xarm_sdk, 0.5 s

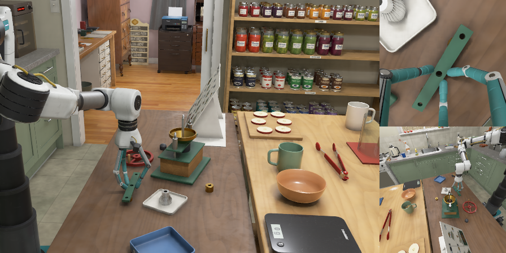R 473 -219 27, 0 0 -100, -99 14 0, 22, tips 0 -24 199, 12 9 198, -12 8 198. Base. Camera 564 -1395 700, 8 93 -37, 100 -8 3
arm.set_servo_cartesian([473.1, -218.6, 26.7, 179.8, -0.2, -98.3])
arm.set_gripper_position(109)
arm.move_thumb(0.0, -23.8, 198.9)
arm.move_index(11.8, 8.6, 197.8)
arm.move_middle(-11.7, 8.4, 197.8)
base.move(0.0, 0.0, 0.0)

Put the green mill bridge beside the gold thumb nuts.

arm.set_servo_cartesian([473.6, -218.2, 24.7, 179.9, -0.1, -98.3])
arm.set_gripper_position(163)
arm.move_thumb(0.0, -29.8, 199.1)
arm.move_index(18.5, 11.6, 197.7)
arm.move_middle(-18.5, 11.4, 197.8)
base.move(0.1, 0.1, 0.0)
